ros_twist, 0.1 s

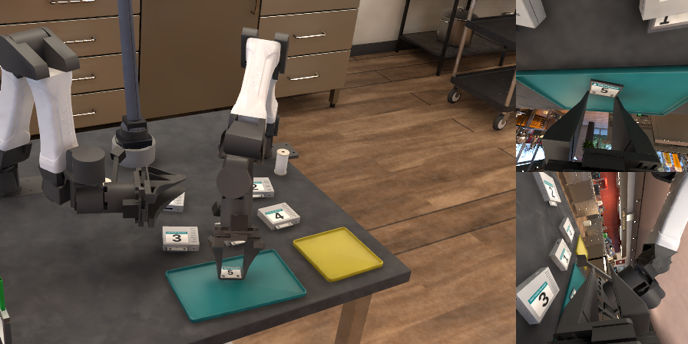R 319 -11 123, 24 97 1, -1 0 100, 24. L 483 36 18, 49 -17 -85, 33 94 0, 42. Camera 1405 -461 857, -75 43 -51, 44 89 11

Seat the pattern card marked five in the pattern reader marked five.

right_twist: {linear: {x: 0.000, y: 0.000, z: 0.000}, angular: {x: 0.00, y: 0.00, z: 0.00}}
right_gripper: {position: 0.024}
left_twist: {linear: {x: -0.006, y: 0.004, z: 0.003}, angular: {x: 0.03, y: 0.03, z: -0.01}}
left_gripper: {position: 0.039}
